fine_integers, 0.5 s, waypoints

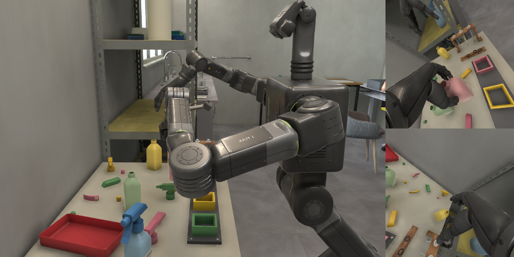R 428 -332 295, 0 0 -100, 100 0 0, 96, tips 15 -12 123, 21 106 124, 4 106 125, -13 107 122, -28 104 102. L 390 -66 206, 1 0 -100, -25 97 0, 48, tips 15 -13 124, 23 -77 125, 6 -76 125, -10 -43 56, -22 -42 51. Base. Camera 309 974 564, 2 -96 -26, -100 -2 0
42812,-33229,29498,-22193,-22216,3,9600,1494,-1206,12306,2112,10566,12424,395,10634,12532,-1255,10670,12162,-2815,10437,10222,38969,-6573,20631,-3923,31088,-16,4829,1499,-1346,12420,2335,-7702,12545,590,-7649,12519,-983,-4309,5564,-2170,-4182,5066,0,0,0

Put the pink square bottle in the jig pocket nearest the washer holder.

42783,-33238,29513,-22194,-22222,4,9600,1492,-1200,12307,2112,10562,12425,393,10631,12533,-1256,10666,12164,-2816,10434,10224,29633,-18342,16864,-164,31352,-48,3409,1556,-2960,12221,2304,-6930,12451,652,-6892,12315,-999,-4252,5586,-2095,-4098,5120,-11,4,-1
